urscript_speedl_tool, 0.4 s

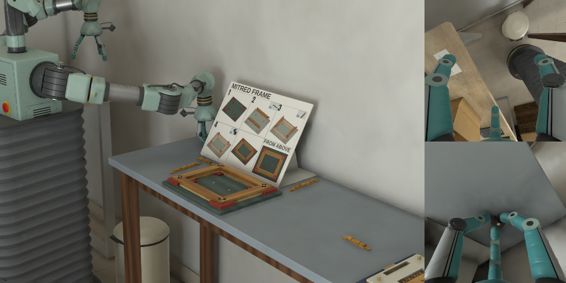R -11 799 2364, 9 100 2, 62 -8 78, 22, tips 0 -19 147, 16 9 147, -17 9 147. L -515 525 2690, 0 100 0, 73 0 -68, 142, tips 0 82 147, 71 -41 147, -71 -41 147. Base. Camera 816, 0 32 95, 100 -1 0

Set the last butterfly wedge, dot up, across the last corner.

speedl(in_tool([-0.001, 0.003, 0.000, 0.09, 0.06, -0.04]), a=5) # right
rq_move(215) # right
set_thumb([0.000, 0.000, 0.000]) # right
set_index([0.000, 0.000, 0.000]) # right
set_middle([0.000, 0.000, 0.000]) # right
speedl(in_tool([0.000, 0.000, 0.000, 0.00, 0.00, 0.00]), a=5) # left
rq_move(0) # left
set_thumb([0.000, 0.000, 0.000]) # left
set_index([0.000, 0.000, 0.000]) # left
set_middle([0.000, 0.000, 0.000]) # left
set_base([0.000, 0.000, 0.000])
